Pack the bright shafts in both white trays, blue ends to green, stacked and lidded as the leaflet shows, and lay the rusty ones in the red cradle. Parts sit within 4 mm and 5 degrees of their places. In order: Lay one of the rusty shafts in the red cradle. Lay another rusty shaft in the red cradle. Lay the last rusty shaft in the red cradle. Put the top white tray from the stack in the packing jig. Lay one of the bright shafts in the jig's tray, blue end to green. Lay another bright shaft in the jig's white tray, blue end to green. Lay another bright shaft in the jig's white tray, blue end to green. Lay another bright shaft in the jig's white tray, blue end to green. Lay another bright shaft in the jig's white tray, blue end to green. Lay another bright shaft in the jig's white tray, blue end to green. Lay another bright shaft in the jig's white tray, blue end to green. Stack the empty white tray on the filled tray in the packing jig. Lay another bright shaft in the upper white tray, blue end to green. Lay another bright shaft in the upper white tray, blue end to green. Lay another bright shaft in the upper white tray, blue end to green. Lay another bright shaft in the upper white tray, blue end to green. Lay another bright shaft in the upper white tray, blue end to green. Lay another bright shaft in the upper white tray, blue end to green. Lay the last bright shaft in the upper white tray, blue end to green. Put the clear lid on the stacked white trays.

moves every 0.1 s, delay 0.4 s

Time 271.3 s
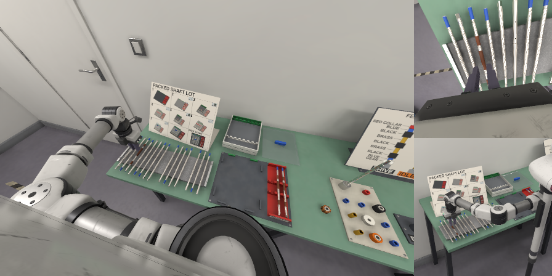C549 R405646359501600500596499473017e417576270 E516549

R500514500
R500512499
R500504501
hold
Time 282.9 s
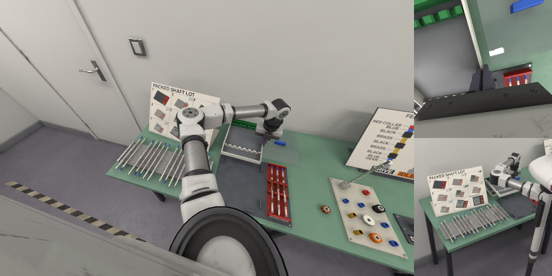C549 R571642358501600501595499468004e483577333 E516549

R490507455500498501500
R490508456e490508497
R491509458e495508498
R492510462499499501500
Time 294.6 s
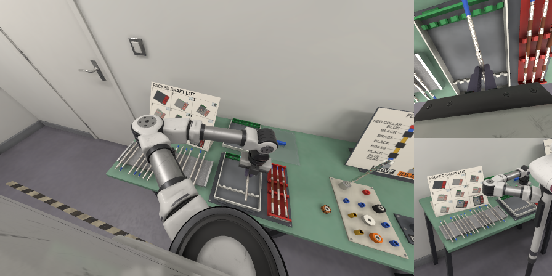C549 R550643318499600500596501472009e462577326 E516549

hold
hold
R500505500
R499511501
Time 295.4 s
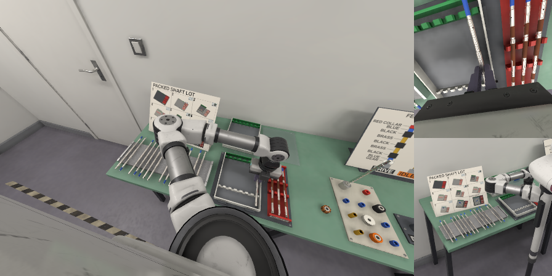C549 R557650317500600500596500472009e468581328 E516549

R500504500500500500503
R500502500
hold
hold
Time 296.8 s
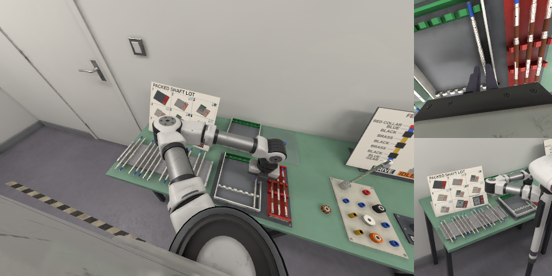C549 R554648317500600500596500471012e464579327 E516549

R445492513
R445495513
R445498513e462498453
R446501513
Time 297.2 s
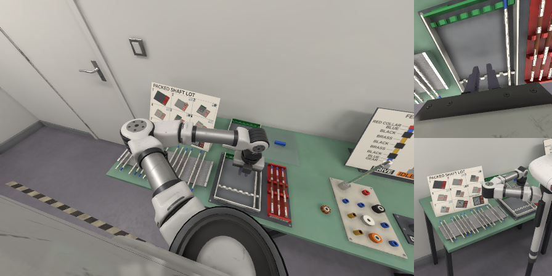C549 R534641322500600500596500472017e444575313 E516549

R446504513
R448507512
R452511511
R464515509
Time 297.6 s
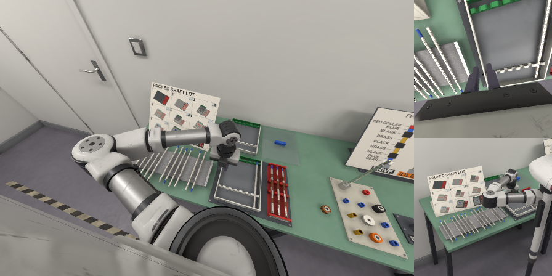C549 R511639328501600500596499472017e427573294 E516549

R477517506
R490511503
R497504501
hold
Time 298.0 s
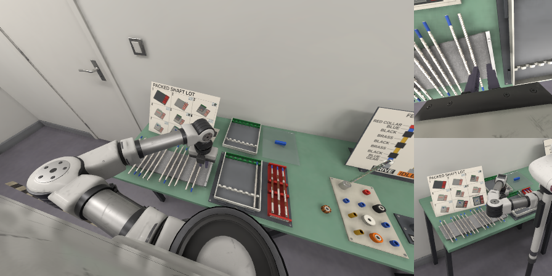C549 R492643332500600500596500472017e420573279 E516549

hold
R500507499
R500515499
R500520499
R500519500
R500515500
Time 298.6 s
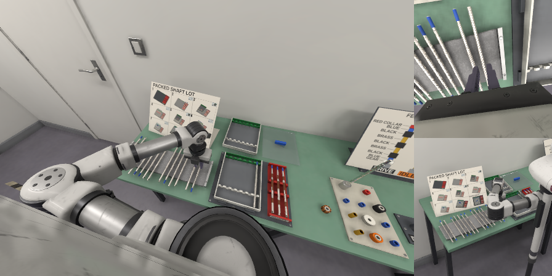C549 R489646333500600500596500471017e419575277 E516549

R500510500
hold
hold
R500500500500500500483
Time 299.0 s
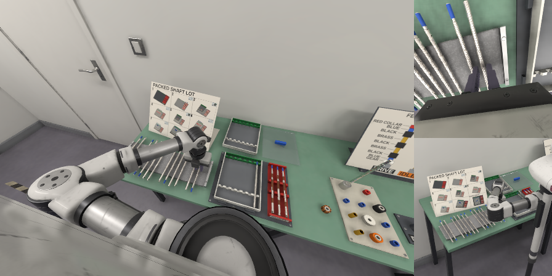C549 R489654333500600500596500472017e419578278 E516549

hold
hold
hold
hold
hold
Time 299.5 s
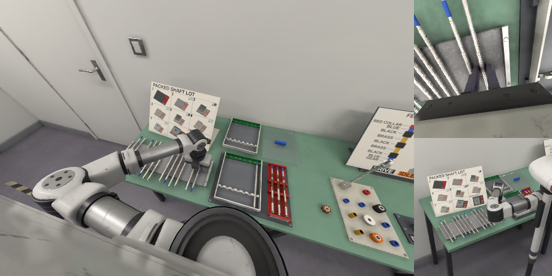C549 R489655333500600500596500472017e419579278 E516549

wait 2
R501489500e500499499
R504478499500502500500
R514473497500514500500
R525475494500527500500
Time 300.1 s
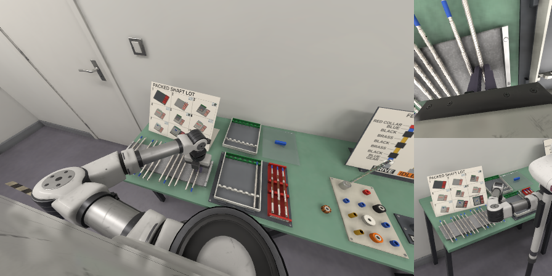C549 R489655333500600500596500472009e419579278 E516549

R530480493499535500500
R529486493499538500500
R527491494500538500500
R526494494500538499500e510499519
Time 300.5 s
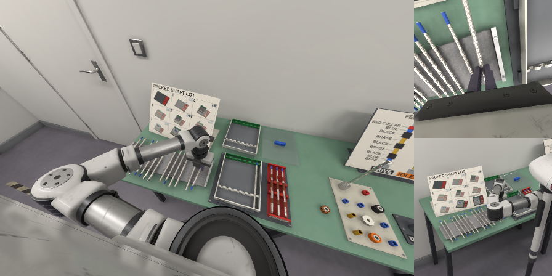C549 R495647331500600500589500454009e421576281 E516549

R525495494500539499500e513500520
R524496494500539500500e514500521
R523496495500539500500
R523498495499538500500
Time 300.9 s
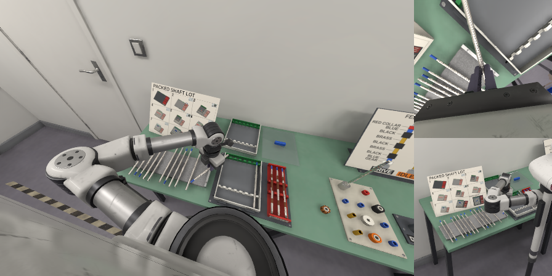C549 R506642329500600500552500415009e425572290 E516549

R523498495499538500500
R523499494500539499500
R522499494500539499500
R522499495500538500500
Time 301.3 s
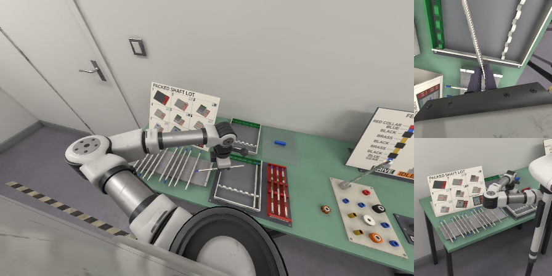C549 R516641326500600500499500400009e431571299 E516549

R523500495500538500500
R523501495500539500500e518504519
R524501494500539499500
R525502494500539500500
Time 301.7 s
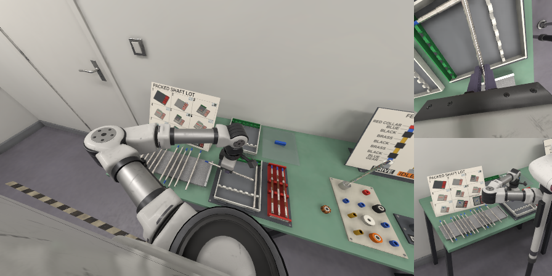C549 R525640324500600500446500416009e438571307 E516549

R526503494500539500500
R527504494500538500500
R528507494499537500500
R528510494500535500500
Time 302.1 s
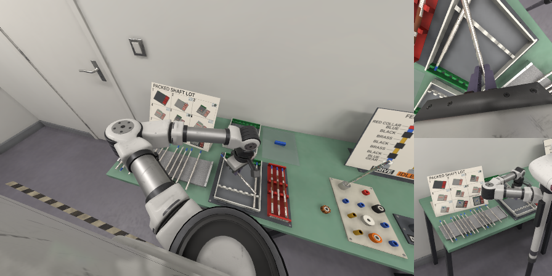C549 R535641322500600500410500457009e446572315 E516549

R522513495500529500500
R515514496500521499500e516512510
R507510498500511499500
hold
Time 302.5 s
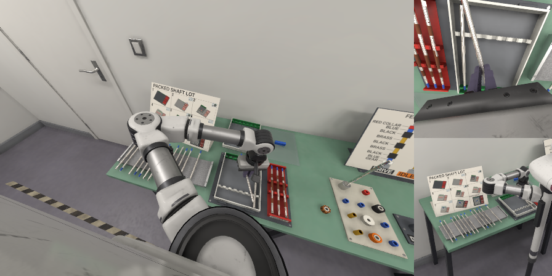C549 R547644319500600500400500509009e458573323 E516549

R500500500500500500500
hold
hold
R500505500
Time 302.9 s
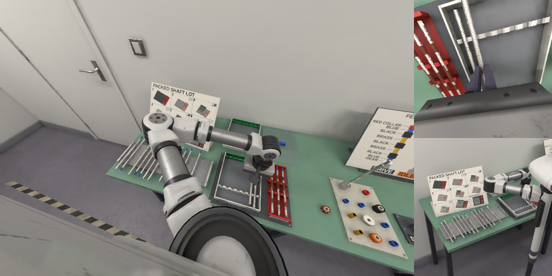C549 R551648318500600500404500528009e461576325 E516549

R501511500500501500500
R501514500
R500514500
R500511500
R500509500500500500510
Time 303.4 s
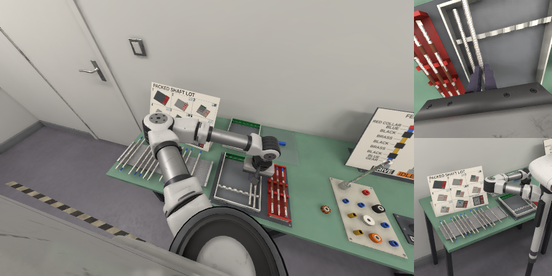C549 R551651318500600500404500528009e462577325 E516549

R500504501500500500505
hold
hold
R500500500
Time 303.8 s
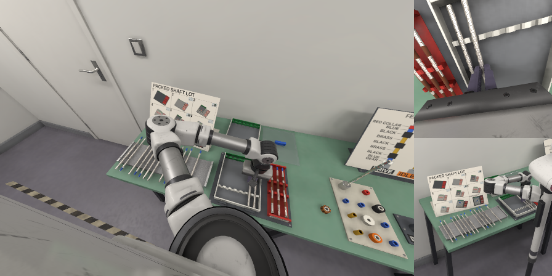C549 R551656318500600500404500529009e463579326 E516549

hold
hold
hold
R499489500500500500503
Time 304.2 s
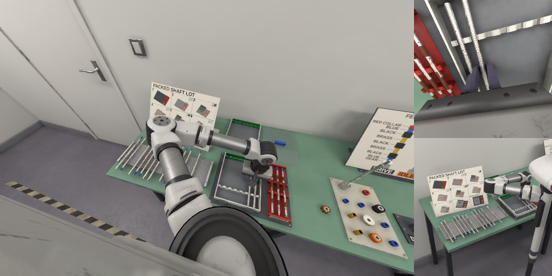C549 R551656318500600500404500529014e463579326 E516549

R496477501
R482470504
R467471508
R454476511e455484468
R449483513e451490461
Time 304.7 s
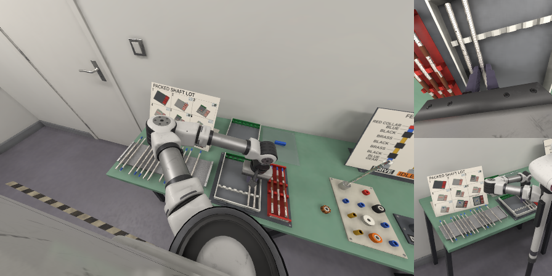C549 R551653318500600500404500529014e461577325 E516549

R446489513500499500500
R445493513
R445495514
R445498514
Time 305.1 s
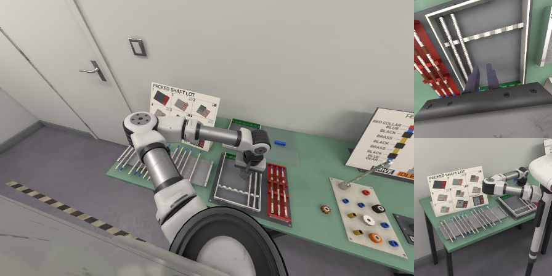C549 R537642322500600500404500529017e444570313 E516549

R445501514
R445504513e478501458
R447508513499499501500e482504463
R452511512e485506468
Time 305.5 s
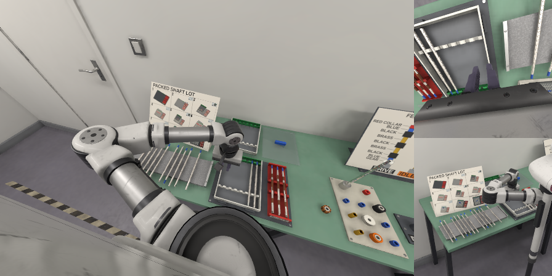C549 R514639328501600500404501528017e428567294 E516549

R464515509
R477516506
R490511503
R497504501
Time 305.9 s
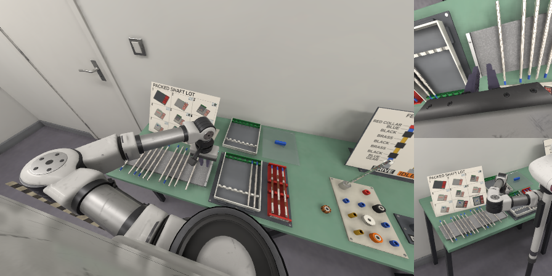C549 R492641333500600499404501527017e420568278 E516549

hold
hold
R501507500
R501515500500501500500
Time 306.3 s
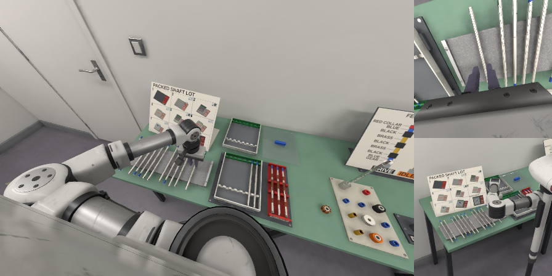C549 R483646335500600499404500527017e418570275 E516549

R500519500
R500519500
R500515500
R500510500
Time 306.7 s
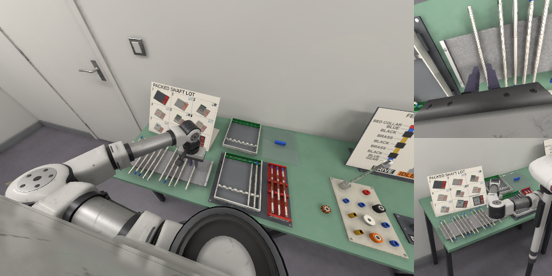C549 R483649335500600500404500528017e419571275 E516549

hold
R500501500
hold
R500500500500500500483
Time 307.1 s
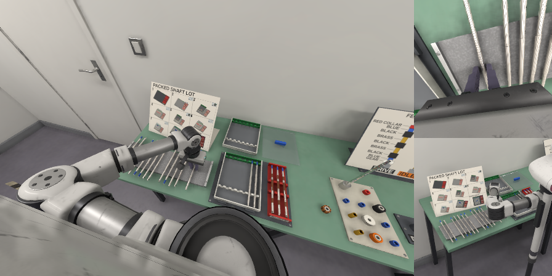C549 R483655335500600499404500528017e419575276 E516549

hold
hold
hold
hold
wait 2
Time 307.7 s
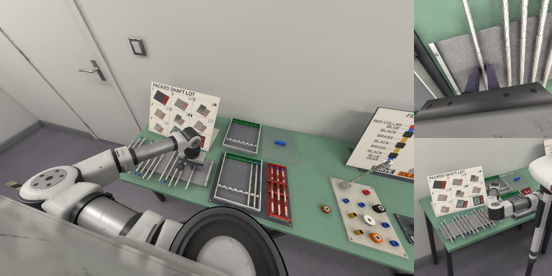C549 R483655335500600500404500528010e419575276 E516549

hold
R501490500
R504479499
R515472496
R529472493
R541477490e511493525
R547483489e513498531
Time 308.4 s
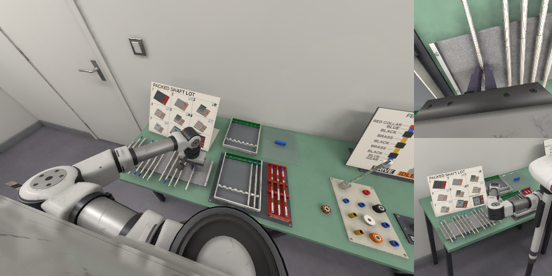C549 R483653335500600500404500528009e419572276 E516549

R550490488
R551493487
R552497487
R552498487
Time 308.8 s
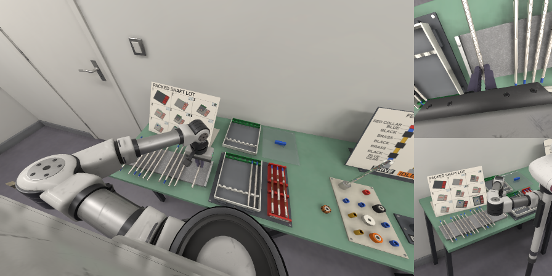C549 R496642332500600500404500528009e423569285 E516549

R551501488
R551504488
R548509488
R543513489501500500500
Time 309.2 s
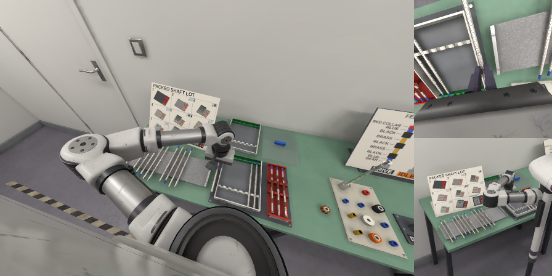C549 R517641327500600499404500528009e434570303 E516549

R531515492
R520515495
R509510498
hold
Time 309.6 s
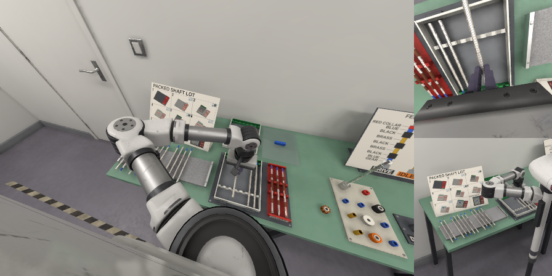C549 R538644322499600499404500528009e451572318 E516549

hold
hold
hold
R499506500e498506500
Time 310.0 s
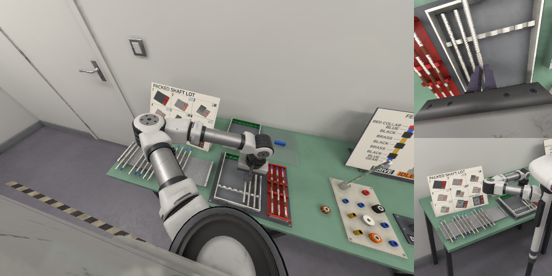C549 R545649320499600500404499528009e456575322 E516549

R499512500500501500500
R499515500
R500513500
R500511500
R500509500500500499510
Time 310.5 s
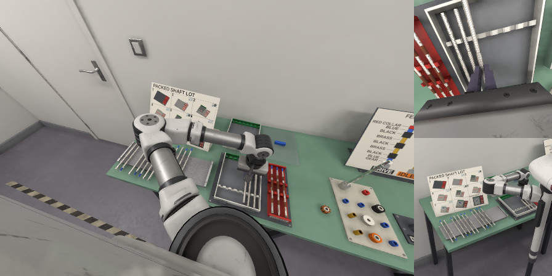C549 R545650320500600500404500528009e456576322 E516549

R500505500500500499505
R500501500500500500500
hold
R500500500
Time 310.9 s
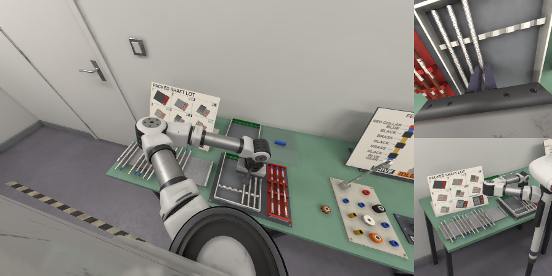C549 R545655320500600500404500529009e456579322 E516549

hold
hold
hold
R499489500500500500503
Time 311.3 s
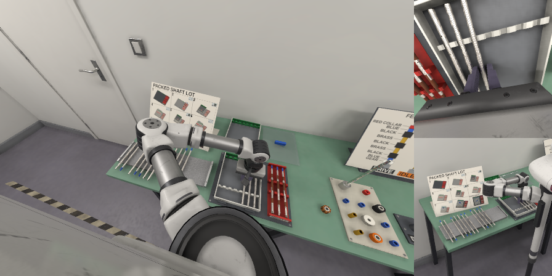C549 R545656320500600500404500529016e456579322 E516549

R496477501500498500500
R483471504500487500500
R470473508500474500500e468487477
R464480510500466500500e464492472
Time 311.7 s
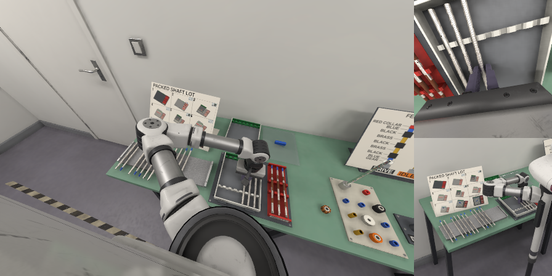C549 R545656320500600500404500529014e456578322 E516549

R464486510500462500500e467495471
R466491509500461500500
R468494508500461501500
R470495507500461501500
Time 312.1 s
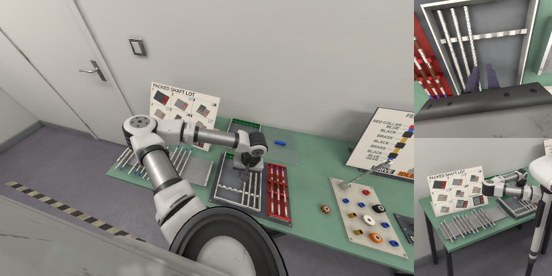C549 R537644322500600500400500505017e445573314 E516549

R471496507500461500500
R472497508500461500500
R473497508500461500500
R473498507500461500500e485501477
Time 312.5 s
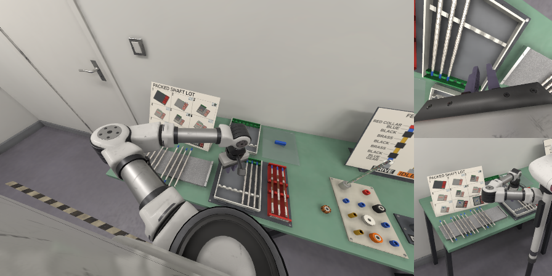C549 R523641326500600500413500452017e435570303 E516549

R473499507500461500500e487502478
R473499507500461500500e489500479
R473499507500461501500e488500479
R473500507500460501500
